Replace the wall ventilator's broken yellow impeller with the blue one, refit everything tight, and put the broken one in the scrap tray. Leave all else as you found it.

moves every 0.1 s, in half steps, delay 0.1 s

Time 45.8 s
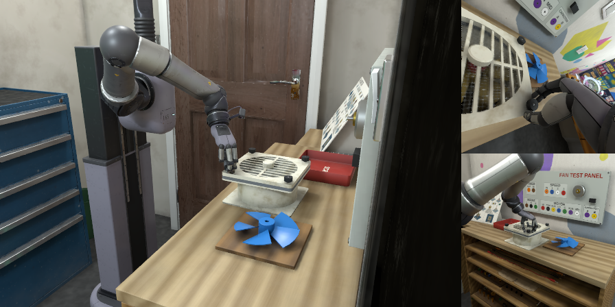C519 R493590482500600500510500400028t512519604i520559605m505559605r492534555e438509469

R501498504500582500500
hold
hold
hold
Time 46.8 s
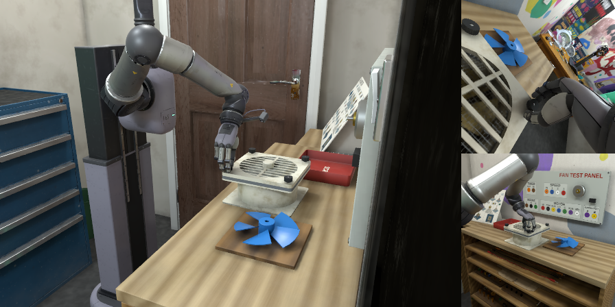C519 R493590482500600500465500406024t512521604i520557606m505557605r492534555e445510472

R499498502500490500500t500504500i500494500m500495500
R499500502500454500500t501500500i500499500m500499500e474502482
R499500502500412500500t501505499i500498499m500498499
R499498502500384500500t501511497i499496498m500496498r500500498
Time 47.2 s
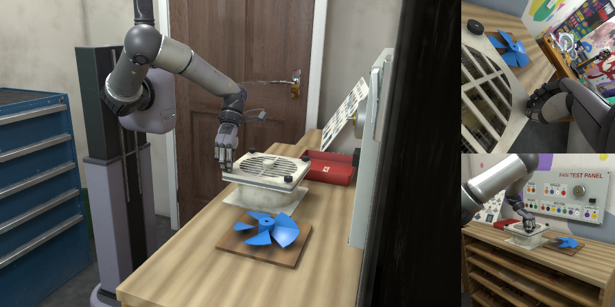C519 R493590482500600500481500402018t513523605i520553606m505554606r492534555e440510469

R499498502498374499500t500514496i499494498m500494498e401516452
R499498502498374499500m500495498r500500497
R499498502500374500500t499514496i499493498m499494498
R499498502500374500500r500500498
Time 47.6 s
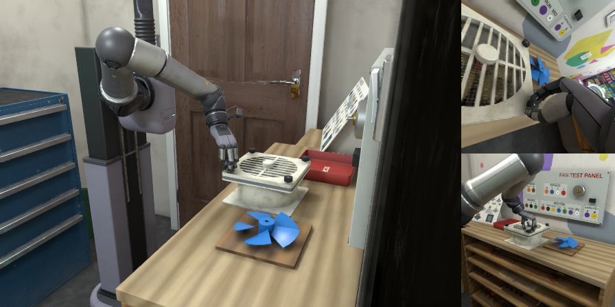C519 R493590482500600500554500416015t514525604i520552605m506553605r492534553e422514461

R499498502500374500500r500500498e379582458
R499498502501380498500t499513496r500500498
R500498500501388498500
R500498500501398498500r500500498
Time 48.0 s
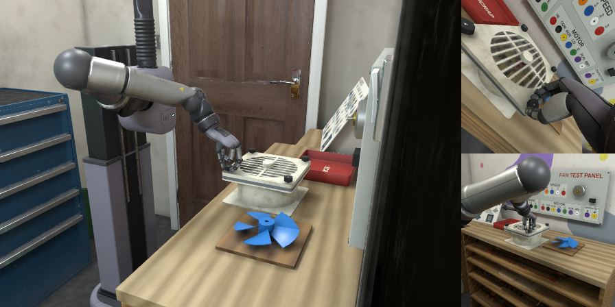C519 R493590482499600500597501477015t514526604i520553605m504553605r492534550e404527455

R502498501501406498500
R502498501501408498500
R502498501498406499500t499512496m501493497r500501498
R500498500498398499500
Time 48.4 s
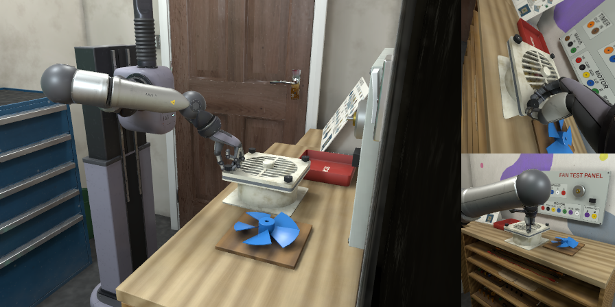C519 R493590482500600500593500536015t513526604i520553605m504553605r492534549e402531454

R500498500500390500500
R499498502500380500500
R501498502500374500500t498512496r500501500
R501498502500372500500
